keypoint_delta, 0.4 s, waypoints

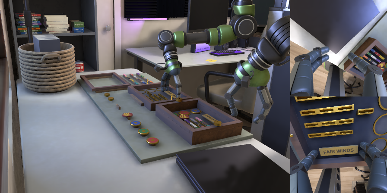R 127 408 1227, 1 100 0, -41 0 91, 107, tips 0 -63 145, 12 61 147, -12 61 147. L 290 308 741, 0 100 0, -81 0 59, 47, tips 0 32 145, 12 -32 147, -12 -32 147. Base. Camera 1196, 1 33 94, 100 -2 0

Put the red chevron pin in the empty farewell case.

R499481497486500520506499477t500513500i500488500m500488500 L500500500497500503504500498t500500500i500500501m500500501 B500500500
